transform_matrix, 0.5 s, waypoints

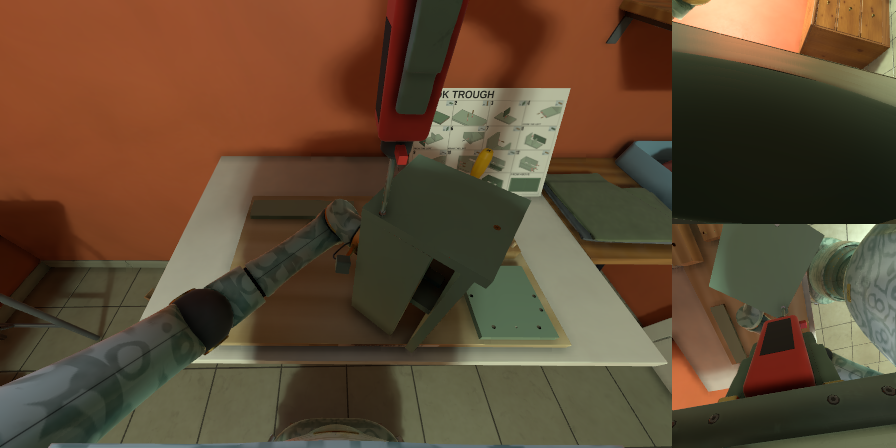R 355 -54 479, 1 2 -100, -100 1 -1, 42. L 347 -163 166, -64 -76 0, 0 0 -100, 15. Base. Head 0 50. Camera 146 0 556, 64 0 -77, 0 -100 0
right matrix: -0.006 -1.000 0.014 0.355 -1.000 0.007 0.019 -0.054 -0.020 -0.013 -1.000 0.479; gripper: 0.042
left matrix: -0.765 -0.005 -0.644 0.347 0.644 -0.002 -0.765 -0.163 0.003 -1.000 0.004 0.166; gripper: 0.015
base: 0.000 0.000 0.000
head: 0.003 0.872

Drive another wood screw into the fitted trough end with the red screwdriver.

right matrix: -0.021 -1.000 0.005 0.357 -1.000 0.021 0.016 -0.054 -0.016 -0.005 -1.000 0.467; gripper: 0.032
left matrix: -0.769 -0.012 -0.640 0.349 0.640 -0.007 -0.769 -0.164 0.004 -1.000 0.013 0.164; gripper: 0.000
